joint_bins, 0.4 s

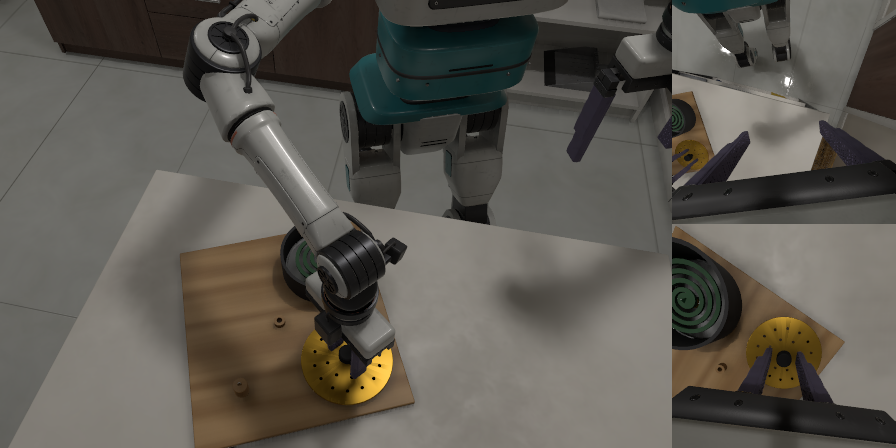R joints 97 39 -115 69 -77 72 -91, 567 -312 30, 0 0 -100, 89 46 0, 44. L joints 111 29 -87 97 -70 101 -109, 428 103 261, 0 0 -100, 0 100 0, 128. Torso joints 352. Base. Camera 881 -391 813, -57 11 -81, 19 98 0

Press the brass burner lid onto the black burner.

128 128 128 128 128 128 128 7 128 128 128 128 128 128 128 255 128 128 128 128
